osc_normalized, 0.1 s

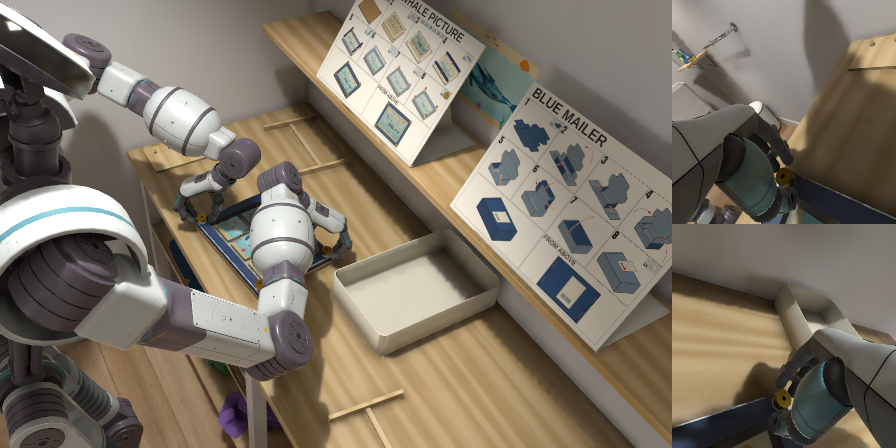R 661 113 54, 0 -1 -100, 79 -61 0, 31, tips 21 32 153, 34 84 155, 8 83 154. L 428 375 54, 0 0 -100, 83 -56 0, 31, tips 21 -32 153, 34 -83 154, 9 -84 154. Base. Camera -25 -972 1342, 40 61 -68, 86 -51 5

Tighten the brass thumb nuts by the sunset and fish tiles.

[0.000, 0.000, 0.000, 0.000, 0.000, 0.000, 0.47, 0.000, 0.000, 0.000, 0.000, 0.000, 0.000, 0.000, 0.000, 0.000, 0.000, 0.000, 0.000, 0.000, 0.000, 0.000, 0.48, -0.006, -0.008, 0.005, 0.000, 0.005, 0.006, 0.000, 0.000, 0.000, 0.000, 0.000, 0.000]
